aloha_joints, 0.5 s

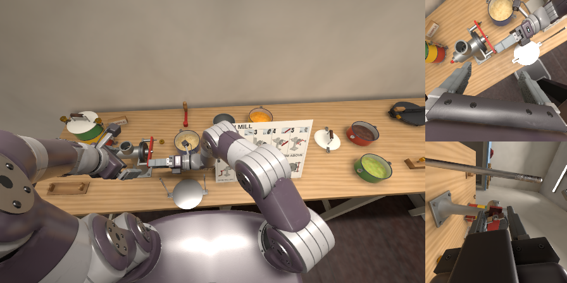R joints -30 62 39 69 -60 -84 -100, 384 224 171, 0 100 -1, -32 1 95, 44. L joints 33 -14 10 147 46 27 64, 302 259 341, 42 -12 -90, -65 -73 -20, 94. Torso joints 898. Base. Head -3 56. Camera 13 -2 863, 56 -3 -83, -5 -100 0
[0.575, -0.247, 0.168, 2.565, 0.795, 0.478, 1.112, 1.00, -0.529, 1.081, 0.676, 1.196, -1.054, -1.470, -1.737, 0.47, 0.898, 0.000, 0.000, 0.000, -0.050, 0.971]

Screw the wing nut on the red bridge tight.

[0.577, -0.250, 0.168, 2.568, 0.795, 0.479, 1.111, 1.00, -0.531, 1.067, 0.703, 1.180, -1.052, -1.466, -1.926, 0.29, 0.899, 0.000, 0.000, 0.000, -0.051, 0.971]
